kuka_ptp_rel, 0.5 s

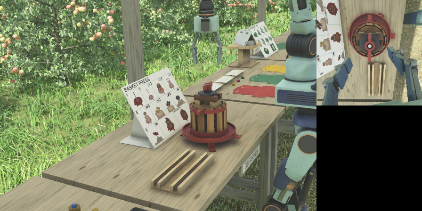R joints -68 8 -38 107 5 66 103, 372 228 1164, 1 1 -100, -97 -26 -1, 86. Torso joints 425. Base. Camera -308 1741 1509, 50 -81 -31, -86 -51 -6

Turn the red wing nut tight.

PTP_REL {A1 -0.08, A2 -1.41, A3 0.25, A4 -2.30, A5 -1.03, A6 3.23, A7 0.89}
GRIP(89.8)
